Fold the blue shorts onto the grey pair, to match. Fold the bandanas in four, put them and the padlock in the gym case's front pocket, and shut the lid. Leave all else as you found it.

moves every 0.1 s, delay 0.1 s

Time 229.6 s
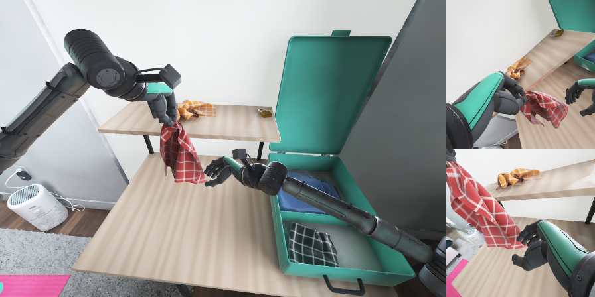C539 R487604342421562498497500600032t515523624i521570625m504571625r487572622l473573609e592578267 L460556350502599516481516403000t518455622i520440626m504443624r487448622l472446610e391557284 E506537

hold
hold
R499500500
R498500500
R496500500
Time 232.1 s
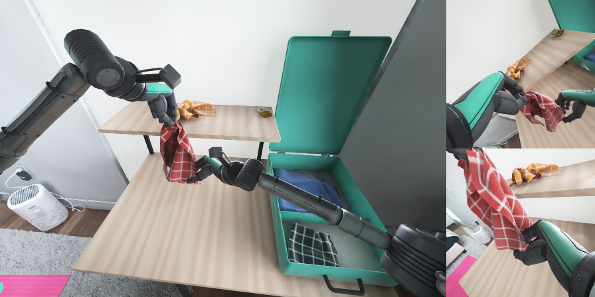C539 R472604344422562493491500600008t515536625i521557626m504559626r487557622l472559609e581580273 L460556350502599516481516403000t518455622i520440626m504443624r487448622l472446610e391557284 E506537

Rt500505500i500493500m500494500r500494500l500495500
R500499500t500504500i500493499m500494500r500494500l500495500
Rt500505500i500494498m500494500r500494500l500495500
Rt500507499m500494499l501495500
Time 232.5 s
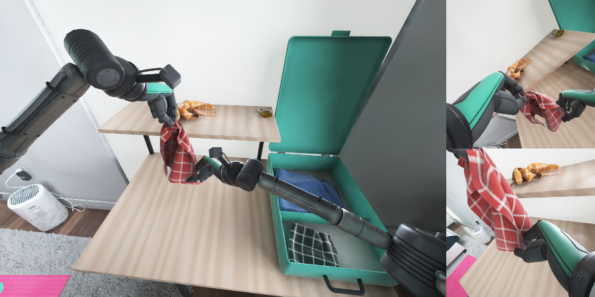C539 R472604343422562493491500600000t515539625i522552626m504552626r487550622l472553609e581580273 L460556350502599516481516403000t518455622i520440626m504443624r487448622l472446610e391557284 E506537

Rt500508499m500495499
R500500500500499500500t501514495i498491497m500496498
Rt503525489i498485494m501493496
Rt504534483i497480491m501491494
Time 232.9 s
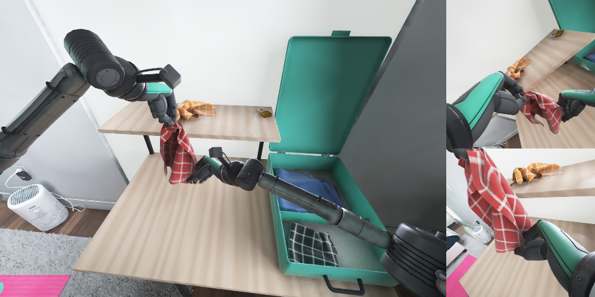C539 R472604344422562492490500599000t514540626i521552626m504550626r487547622l473549609e581580274 L460556350502599516481516403000t518455622i520440626m504443624r487448622l472446610e391557284 E506537

Rm501491495
hold
Rt505531485
hold
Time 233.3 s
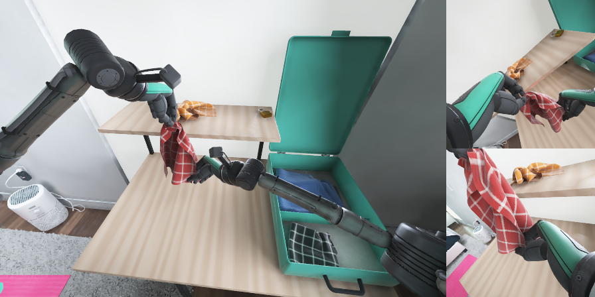C539 R472604344422562492490500599000t514542625i523550626m504550626r487547622l473549609e581580274 L460556350502599516481516403000t518455622i520440626m504443624r487448622l472446610e391557284 E506537

hold
hold
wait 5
R501499499
R502498499500500499500 L500501499
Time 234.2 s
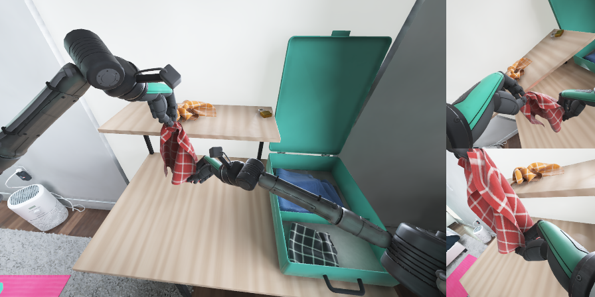C539 R472604343422562492490500599000t514542625i523550626m504550626r487547622l473549609e581580274 L460556350502599516481516403000t518455622i520440626m504443624r487448622l472446610e391557284 E506537

R507497498501500496500e506494501 L500503498
R511495497501501494500e509491501 L499504498499501500500
R516494494501501491500 L498506497
R519493493501500489500 L497507495498502500500
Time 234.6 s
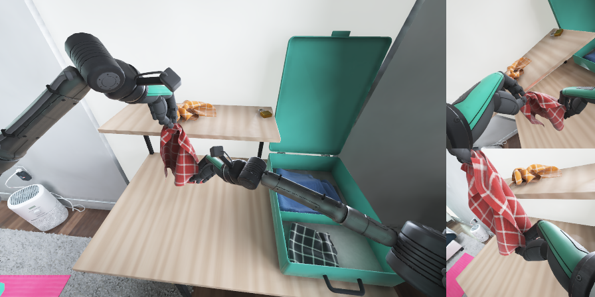C539 R475603343425565493490500600000t514542625i523550626m504550626r487547622l473549609e583578274 L460557349502599515480515403000t518455622i520440626m504443624r487448622l472446610e390558283 E506537

R522492493501500488500 L497509494498502500500
R523491493501500487500 L497509494498502500500
R523491492502500486500 L497510494498502501500
R522491492501499486500 L497510494497502501500
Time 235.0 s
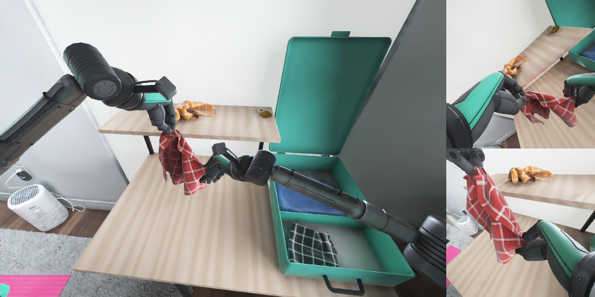C539 R484601340436577494491500600000t514543624i523551626m504550626r487547622l473549609e589573274 L459561347502599513478513403000t518455622i520440626m504443624r487448622l472446610e388558280 E506537

R521490492501500487500 L497510494497501500500
R520488492500500487500 L498511493497501500500
R518486491500500486500 L499512491496501501500
R515484491500500486500 L499513489495502501500
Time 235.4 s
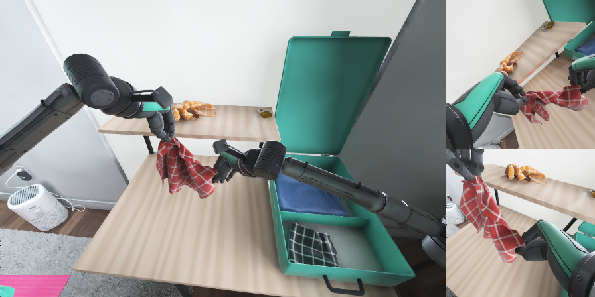C539 R493597336452588496491500600000t514543624i523551626m504550626r487547622l473549609e593567274 L458565344501600509476509403000t518455622i520440626m504443624r487448622l472446610e386559277 E506537

R513483490499500486500e500479511 L499514488495501500500
R512482490498500485500 L499515488495501500500
R512481490498500485500 L500515488495501501500
R512481490499500486500 L500514488495501501500t500479489
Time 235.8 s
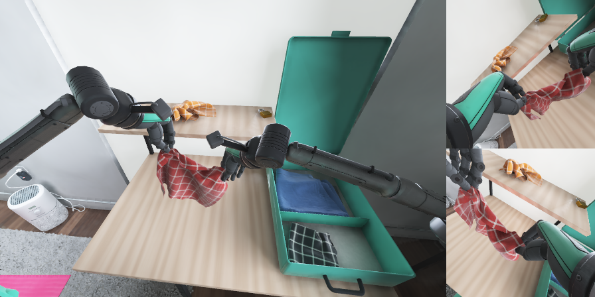C539 R500590332471596495492503600000t515544624i523551626m504550626r487547622l473549609e594559278 L457571339501600502474502404000t518455622i520440626m504443624r487448622l472446610e384559274 E506537

R511482490499500486500 L500515488495501500500
R511484490499500487500 L500514489495501500500
R509487492499500489500 L500511491496501500500
R507489494499500491500 L500508493497501501500
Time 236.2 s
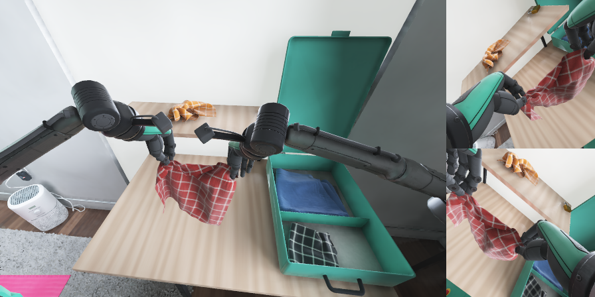C539 R506583328490599493493506600000t515544624i523551626m504550626r487547622l473549609e592552282 L457577334500600495472495404000t518455622i520440626m504443624r487448622l472446610e383559272 E506537

R504493496 L500505496
R502496499499500497500 L500503498499500500500
R501499500
hold
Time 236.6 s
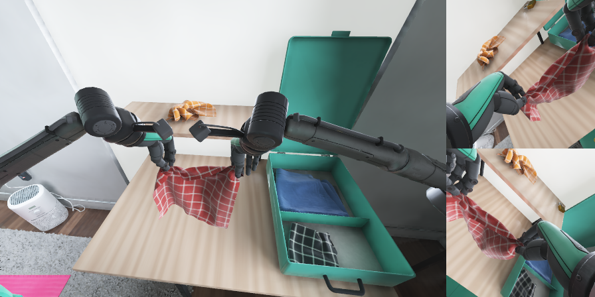C539 R508580326498600492494508599000t515544624i523552626m504550626r487547622l473549609e590549284 L457580332499600492472492404000t518455622i520440626m504443624r487448622l472446610e382560271 E506537

hold
hold
hold
hold
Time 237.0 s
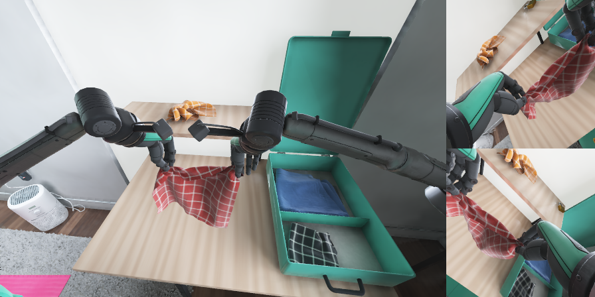C539 R508580326499600491494509599000t515544624i523552626m504550626r487547622l473549609e590549284 L457580332499600492472492404000t518455622i520440626m504443624r487448622l472446610e382560271 E506537

hold
hold
hold
hold
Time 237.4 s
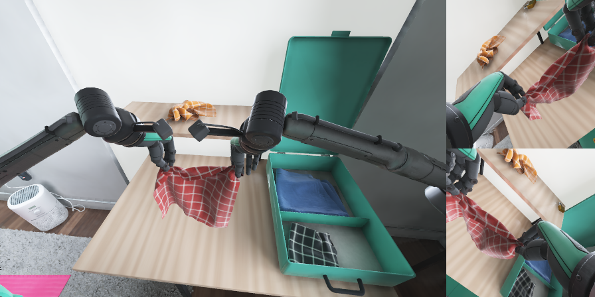C539 R508580326499600491494509599000t515544624i523552626m504550626r487547622l473549609e590549284 L457580332499600492472492404000t518455622i520440626m504443624r487448622l472446610e382560271 E506537

hold
hold
hold
hold
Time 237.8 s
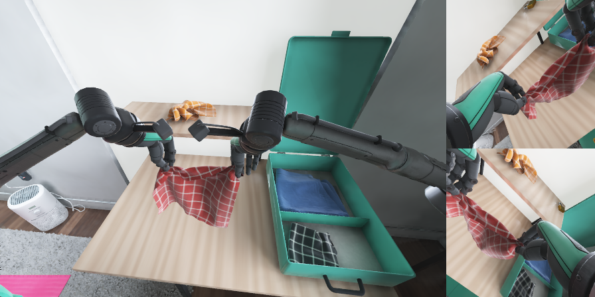C539 R508580326499600491494509599000t515544624i523552626m504550626r487547622l473549609e590549284 L457580332499600492472492404000t518455622i520440626m504443624r487448622l472446610e382560271 E506537

hold
hold
hold
hold
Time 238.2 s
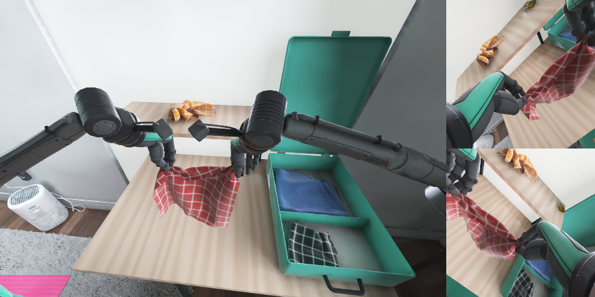C539 R508580326499600491494509599000t515544624i523552626m504550626r487547622l473549609e590549284 L457580332499600492472492404000t518455622i520440626m504443624r487448622l472446610e382560271 E506537

hold
hold
hold
hold
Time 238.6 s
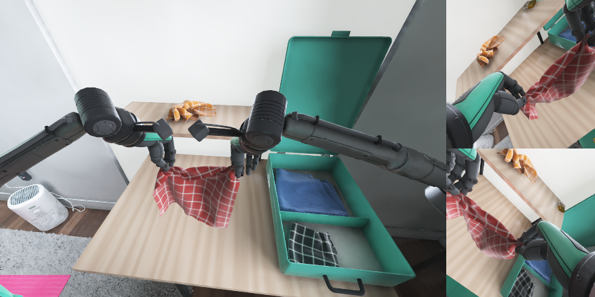C539 R508580326499600491494509599000t515544624i523552626m504550626r487547622l473549609e590549284 L457580332499600492472492404000t518455622i520440626m504443624r487448622l472446610e382560271 E506537

hold
hold
hold
hold
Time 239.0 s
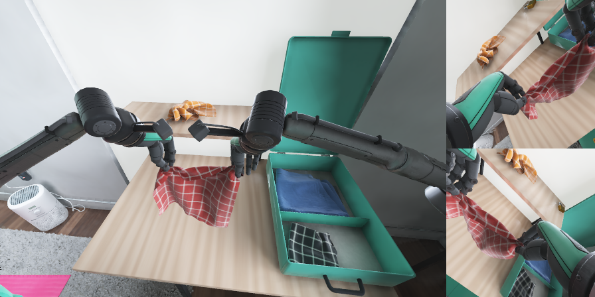C539 R508580326499600491494509599000t515544624i523552626m504550626r487547622l473549609e590549284 L457580332499600492472492404000t518455622i520440626m504443624r487448622l472446610e382560271 E506537

hold
hold
hold
hold
R500499500
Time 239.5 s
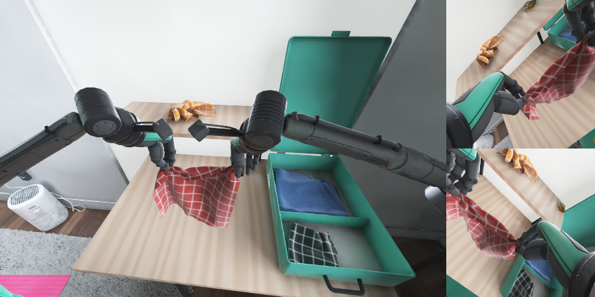C539 R508580326499600491494509599000t515544624i523552626m504550626r487547622l473549609e590549284 L457580332499600492472492404000t518455622i520440626m504443624r487448622l472446610e382560271 E506537

R499497501501500500500 L501501500500500498500
R498494503502500500500 L501502502499500496500
R497491506503501500500 L501504504499500493500
R497487509503501499500 L502506506499499490500
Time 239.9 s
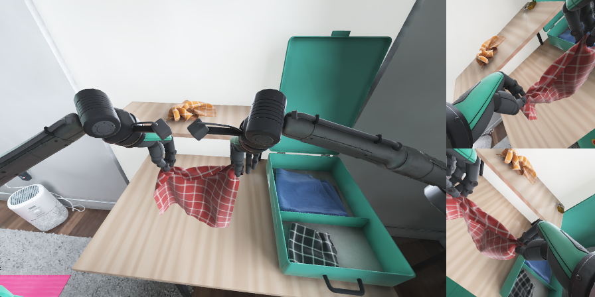C539 R507579327499600493494507600000t515544624i523552626m504550626r487547622l473549609e590549284 L457580333502600491471492404000t518455622i520440626m504443624r487448622l472446610e382560270 E506537

R496483511504501499500 L502508507499499487500
R495481512505501499500 L503509508499499485500
R495481512505501500500 L504509508498499484500
R495481512505501500500 L504510508498499484500
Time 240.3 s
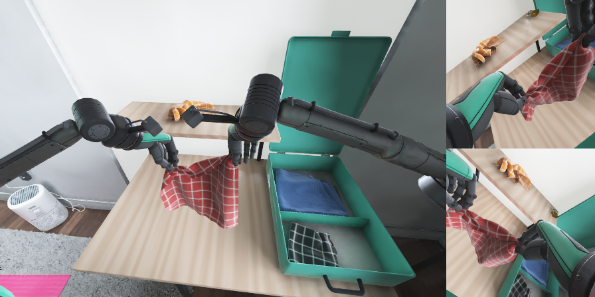C539 R506573331500600498495502600000t515544624i523552626m504550625r487547622l473549609e587546287 L459584335519598490471496404000t518455622i520440626m504443624r487448622l472446610e379560265 E506537

R495481512506502500500 L506510508498499484500e496500490
R495482512506502499500 L508510508498499485500
R495483511505502499500 L510510507497499485500
R494484510505502500500 L514511506496500485500
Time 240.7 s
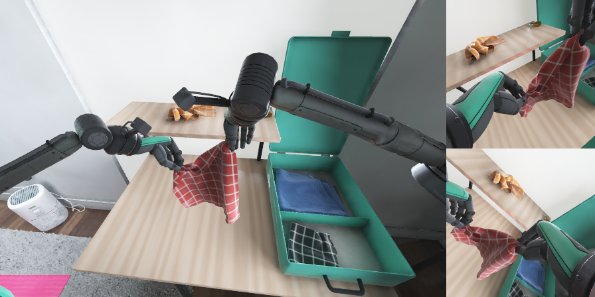C539 R504565337500600506498494600000t515544624i523551626m504550625r487547622l473549609e584542289 L462588339541591487472499404000t518455622i520440626m504443624r487448622l472446610e378561261 E506537

R494484510505502500500e493489504 L516511505496500485500
R494485510505502500500 L517511505496500485500
R495485509505502500500 L516511504496499485500t500482491i500517494m500506498
R496487508504501500500 L514509504497499487500t499485494i500515495m500505498
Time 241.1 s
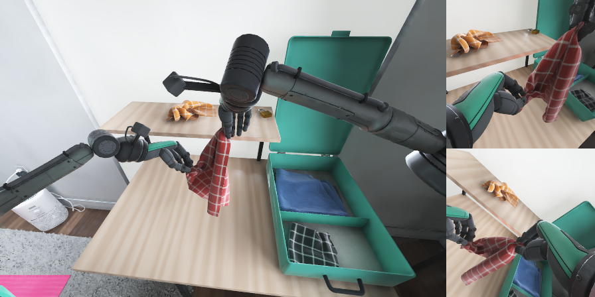C539 R502558341501599513500487599000t515544624i523551626m504549625r487547622l473549609e580538291 L469592341559579482472500404000t518455622i520440626m504443624r487448622l472446610e381567261 E506537

R496489506503501500500 L512507503497500490500t499487494i500514495
R498493504502501500500 L508505502498500494500t498492497i499511497m501503499r500499500l500499500
R499496502502501500500 L504503501499500497500t497502500i499505498m501500500r500495500l500495500
R499498501 L502501500500500498500t496510502i500499499m500496500r500493500l501494500
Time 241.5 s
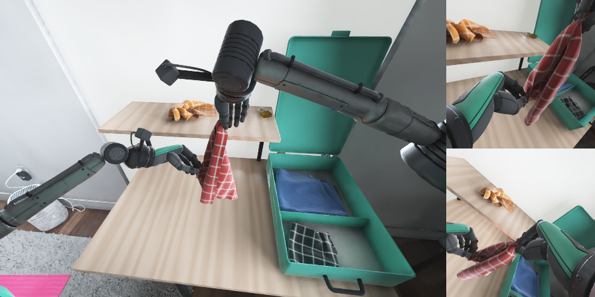C539 R500554344501599517502483599000t515544624i523551626m504549625r487547622l473549609e578536292 L475595342570568479472500404000t519456622i521441626m504443625r487448622l472446610e384573261 E506537

Lt497511502i500498499m500496500r500492500l500495499
Lt498509501i500496500r500495500l500495500
Li500497500m500498500r500497500l499495500
L499500500t500503500i500496500m500497500r500497500l500495500
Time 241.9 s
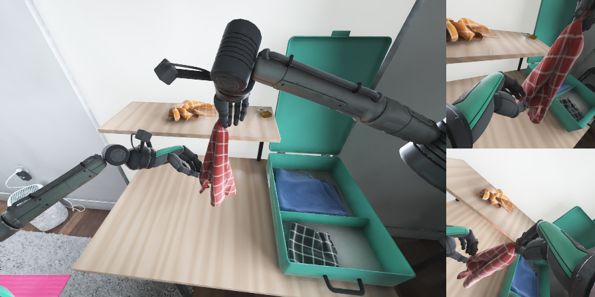C539 R500553345502598518503482598000t515544624i523551626m504549625r487547622l473549609e578536292 L475595343571567479472500404012t515467624i521440625m504439625r487439622l473439609e385574261 E506537

Lr500497500
Ll500498500
Lt500503500i500497500m500497500r500497500l500497500
Lt500504500m500497500r500497500l500497500
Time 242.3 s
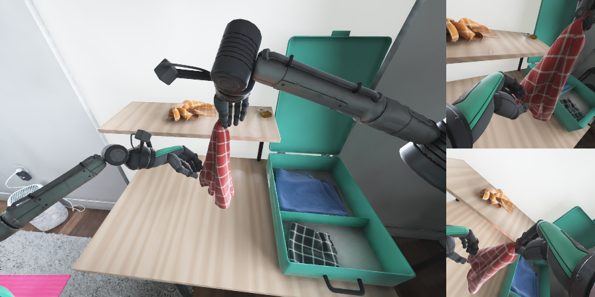C539 R500553345502598518503482598000t515544624i523551626m504549625r487547622l473549609e578536292 L475595343571567479472500404018t515469624i521436625m504437625r487436622l473434609e385574261 E506537

Lt500503500l500497500
hold
L499499500t500503500i500497500m500497500r500497500l500497500
Ll500497500
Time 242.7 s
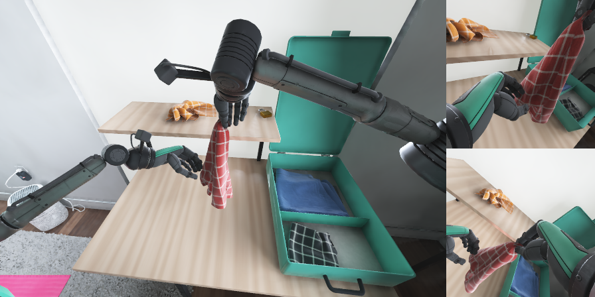C539 R500553345502598518503482598000t515544624i523551626m504549625r487547622l473549609e578536292 L475595343571567479472500404024t515473624i521434625m504434625r487433622l472431609e385574261 E506537

L498500500t500503500m500497500r500497500
L495501500t500503500i500497500m500497500r500497500l500497500
L491502500t500503500m500497500
L486503501499500499500r500498500l500498500
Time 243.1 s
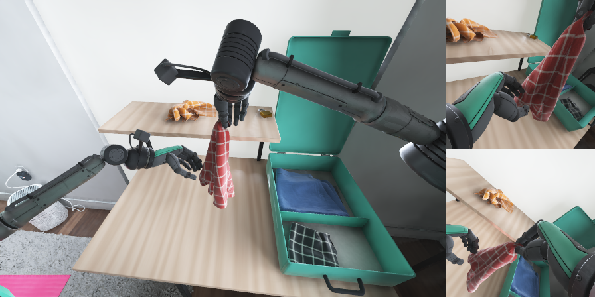C539 R500553345502598518503482598000t515544624i523551626m504549625r487547622l473549609e578536292 L474595343571567479472500404031t515476624i521430625m504430625r487429622l472428609e384574260 E506537

L481505501
L477506501
L475506501500500499500
L474506501
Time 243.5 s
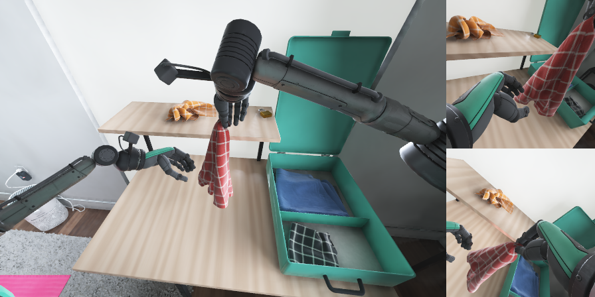C539 R500553345502598518503482598000t515544624i523551626m504549625r487547622l473549609e578536292 L467597343572566479472500404035t514478624i521429625m504428625r487428622l472426609e382572257 E506537

L476506501499500499500
L480505501499500499500
L485504501500500499500
L490503500
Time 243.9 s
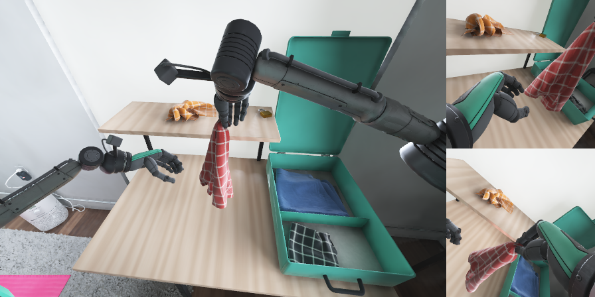C539 R500553345502598518503482598000t515544624i523551626m504549625r487547622l473549609e578536292 L457599344573565478472500404035t514478624i521429625m504428625r487428622l472426609e380571254 E506537

L495501500
hold
hold
hold
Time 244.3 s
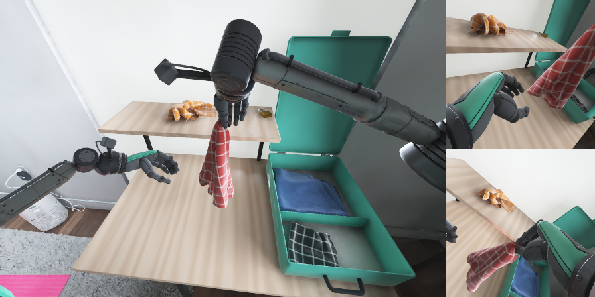C539 R500553345502598518503482598000t515544624i523551626m504549625r487547622l473549609e578536292 L454600344573565479472500404035t514478624i521429625m504428625r487428622l472426609e380571253 E506537

hold
hold
hold
hold
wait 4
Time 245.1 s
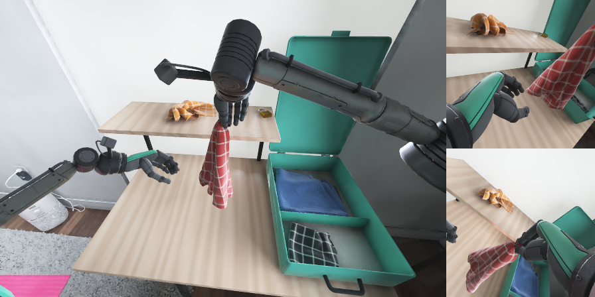C539 R500553345502598518503482598000t515544624i523551626m504549625r487547622l473549609e578536292 L454600344573565479472500404035t514478624i521429625m504428625r487428622l472426609e380571253 E506537

hold
hold
hold
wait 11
R501500499500501500500 L501500499500499500500
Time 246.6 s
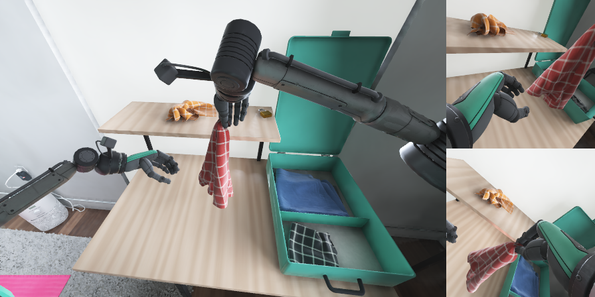C539 R500553345502598518503482598000t515544624i523551626m504549625r487547622l473549609e578536292 L454600344573565479472500404035t514478624i521429625m504428625r487428622l472426609e380571253 E506537

R501500499500503500500 L501501498500498499500
R501500498500505500500 L501501498500496498500
R502499498500508500500 L502501497500495497500
R503500497500510499500 L503502496500494497500
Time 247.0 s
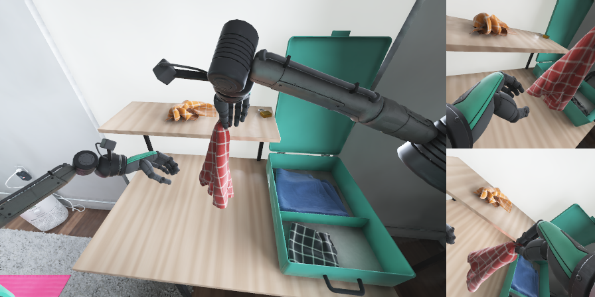C539 R500554344502598518508482598000t515544624i523551626m504549625r487547622l473549609e577535292 L455600343575563482476501403035t514478624i521429625m504428625r487428622l472426609e379570251 E506537

R503500497500511499500 L503503495500493497500
R503500497500511500500e492488502 L503503495500492497500
R503500497500512500500e495484501 L503503495500492497500
R504500497500512500500e496480500 L503502495501492497500
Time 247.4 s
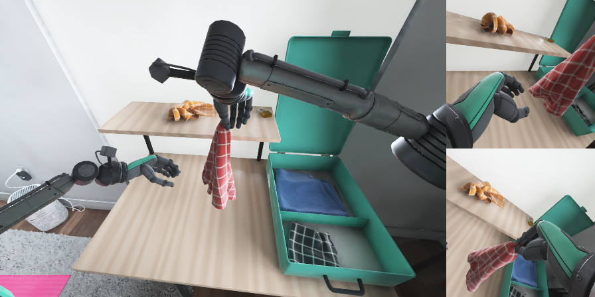C539 R502554343505598517523482596000t515544624i523552626m504549625r487547622l473549609e574533293 L456602342579560490486501401035t514478624i521429625m504428625r487428622l472426609e378569247 E506537

R503501497500512500500e495481500 L504503495501492496500
R503500497500512499500e493482500 L504503495500492496500e499498494
R503500497500512499500e492483500 L503503495500492496500e495490494
R503500497500511500500e493483499 L503503495500492497500e494487496
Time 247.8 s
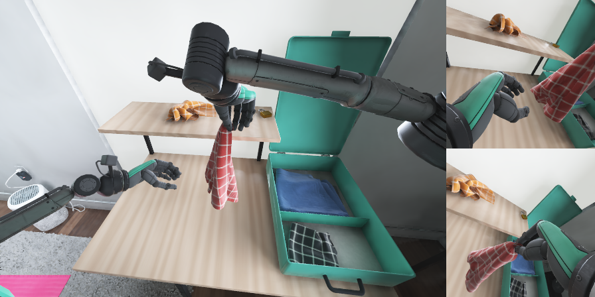C539 R503554342509598516539482590000t515544624i523552626m504549625r487547622l473549609e571526293 L458603340583556499498502400035t515478624i521429625m504428625r487428622l472426609e376567243 E506537

R504500497500511500500e492484499 L503503495500492497500
R504501497500512500500e492483498 L504503494500492496500
R504500497500512500500e491483498 L506502494501493496500e501506490
R503500497499512500500e490485498 L505502494501493496500e506516486
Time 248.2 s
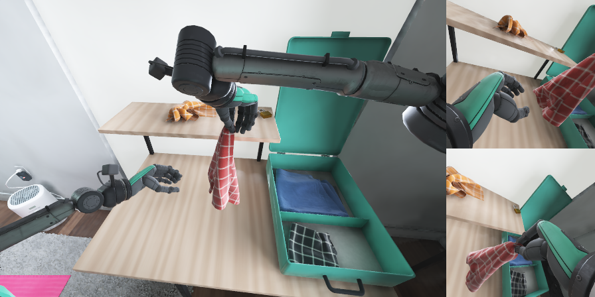C539 R504554340511598515554482582000t516544624i523552626m504548625r487547622l473549609e568519293 L459604339585552509509503400035t515478624i521429625m504428625r487428622l472426609e374564241 E506537

R503499497500512500500e490484498 L505501495500493496500e513526479
R503501497500512499500e490485497 L504502495500492497500e520535474
R504500496500511499500e490486497 L504502496501492497500
R504500497500512500500e490485496 L504503495500492497500
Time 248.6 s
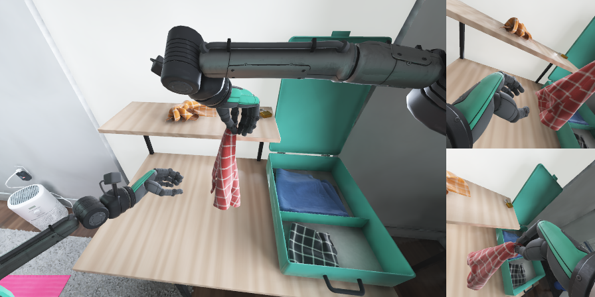C539 R506554339514598512567482572000t516544624i523552626m504548625r487547622l473549609e564512292 L461605337586547519520502402035t515478624i521429625m504428625r487428622l472426609e379574233 E506537

R503499497500512500500e490486496 L504502496500492496500
R503500498500512500500e490487496 L504502496501492497500
R503500497500511500500e490488496 L504503496501492497500
R504499497500511500500e490487495 L504503495500492497500
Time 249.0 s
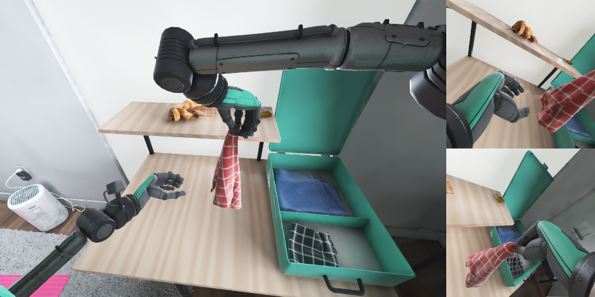C539 R507555338515598510578482560000t516544624i523552626m504548625r487547622l473549609e560507290 L462606335585543529531502405035t515478624i521429625m504428625r487428622l472426609e390586223 E506537

R504500497500511500500e489488495 L505502496500492496500
R503501498500511500500e489489495 L504502496500493497500
R503500499500509500500e491491496 L503501497500494497500
R502499499500507500500e493492496 L502501498500496498500
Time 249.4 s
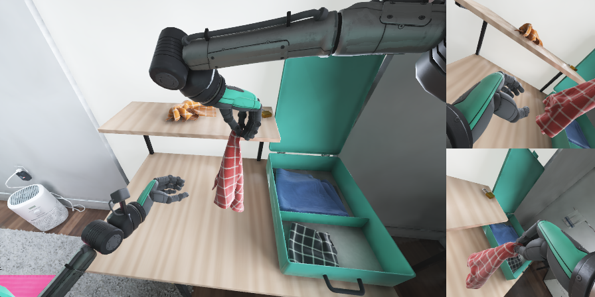C539 R508555337517598508586482547000t516544624i523552626m504548625r487547622l473549609e556502288 L464607334584539538542500409035t515478624i521429625m504428625r487428622l472426609e403594214 E506537

R501500499500504500500 L501501499500497499500
R500500499500502500500e496495497 L501501499
Re498495497
hold
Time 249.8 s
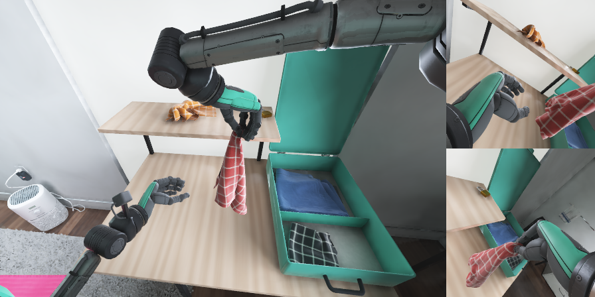C539 R509555336517598507589482543000t516544624i523552626m504548625r487547622l473549609e553499287 L464608333583538541545499411035t515478624i521429625m504428625r487428622l472426609e408596211 E506537

hold
hold
hold
hold
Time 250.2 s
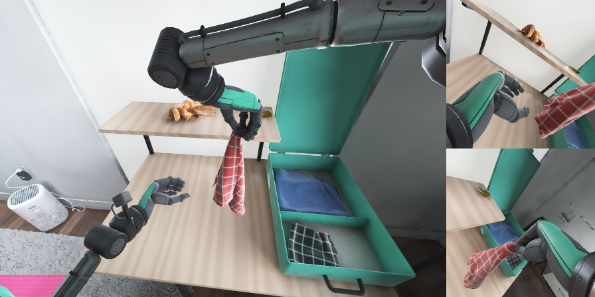C539 R509555336517598507589482543000t516544624i523552626m504548625r487547622l473549609e553498286 L464608333583538541545499411035t515478624i521429625m504428625r487428622l472426609e408596211 E506537

hold
hold
hold
hold
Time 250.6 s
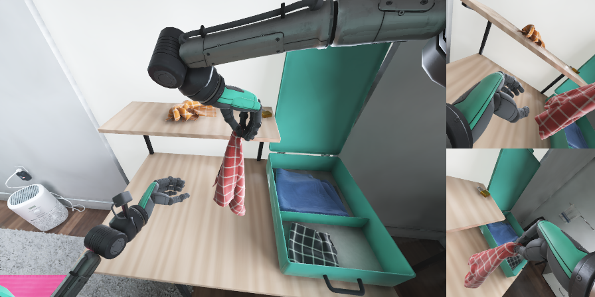C539 R509555336517598507589482543000t516544624i523552626m504548625r487547622l473549609e553498286 L464608333583538541545499411035t515478624i521429625m504428625r487428622l472426609e408596211 E506537

hold
hold
L501500500501500500500
L501500500502500500500
L502501501505500500500
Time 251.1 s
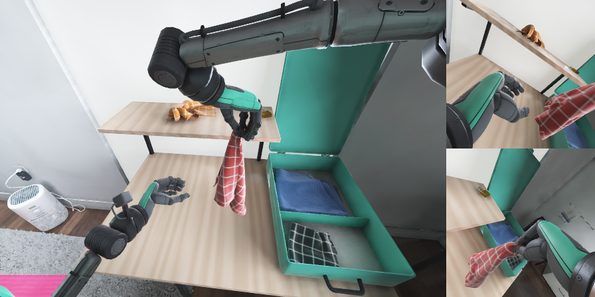C539 R509555336517598507589482543000t516544624i523552626m504548625r487547622l473549609e553498286 L464608334583538542545500411035t515478624i521429625m504428625r487428622l472426609e408596211 E506537

L504501501507499500500
L507502501510499500500
L508502502513499500500
L509503503515499500500
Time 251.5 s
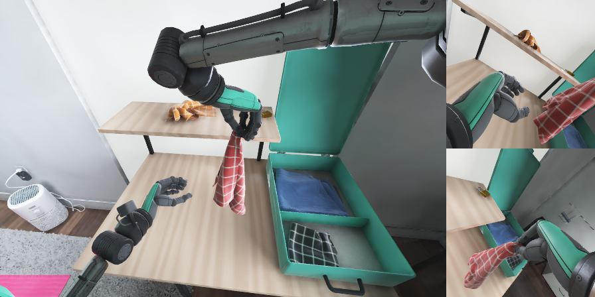C539 R509555336517598507589482543000t516544624i523552626m504548625r487547622l473549609e553498286 L466608334582533546545511412035t515478624i521429625m504428625r487428622l472426609e410597210 E506537

L509504504516499500500
L509504504516499500500
L509504503516499500500
L510504503515499500500
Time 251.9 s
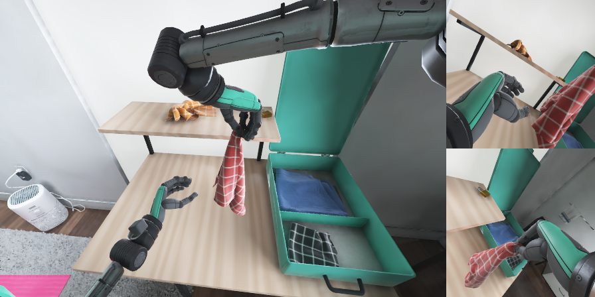C539 R509555336517598507589482543000t516544624i523552626m504548625r487547622l473549609e553498286 L470610336582521554547530417035t515478624i521429625m504428625r487428622l472426609e412598212 E506537

L510504503515499500500
L510503504516499500500
L509504504516499500500
L509504504515499501500
